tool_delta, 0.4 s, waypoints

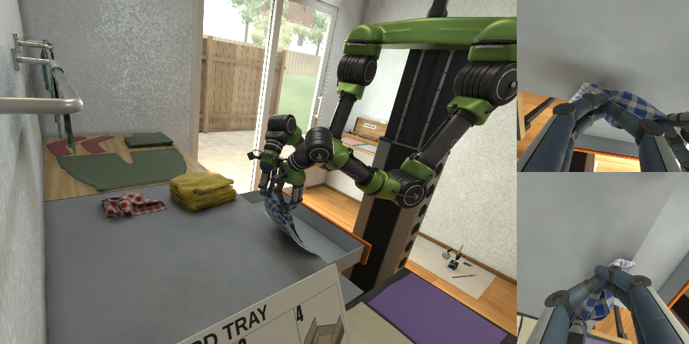R 72 395 839, 0 100 0, 41 0 91, 0, tips 0 -4 142, 12 -3 143, -12 3 146. L 136 396 750, 0 100 1, -70 0 72, 0, tips 0 8 143, 12 -1 145, -12 -1 145. Base. Camera 1382, 4 36 93, 99 -12 0

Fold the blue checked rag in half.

R502481523497499500501t500524484i500484490m500476486 L518495523500497500500t500473483i500521487m500522486
